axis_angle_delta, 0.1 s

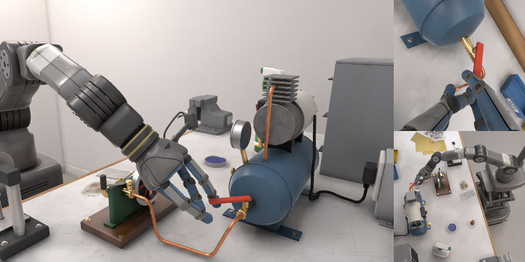R 1 -644 83, 33 -64 -69, -92 -37 -10, 0, tips 0 20 112, 14 0 130, 0 24 130, -18 0 131. Camera -369 -852 327, 82 50 -28, 53 -85 2

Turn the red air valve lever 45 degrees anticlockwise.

position: -0.5 -0.1 0.1; rotation: -0.05 -0.02 -1.00 1.5; thumb: 0.0 0.3 -0.3; index: 0.9 0.0 0.2; middle: 0.0 -0.4 -0.1; ring: 0.0 0.0 0.0
